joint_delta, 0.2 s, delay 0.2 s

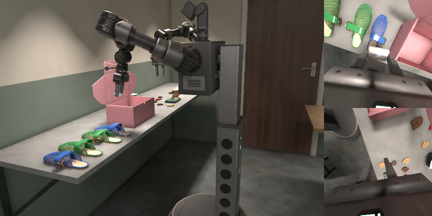R joints 131 44 -125 115 -75 23 -116, 471 -344 287, 0 -1 -100, 100 0 0, 35. L joints 122 29 -116 124 -67 5 12, 484 208 249, 21 0 -98, 17 -98 3, 54. Torso joints 771. Base. Camera -343 1443 522, 40 -88 -24, -91 -40 -3

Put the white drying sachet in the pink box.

R502502500504500500502500 L502500501504499500504498 B516500501
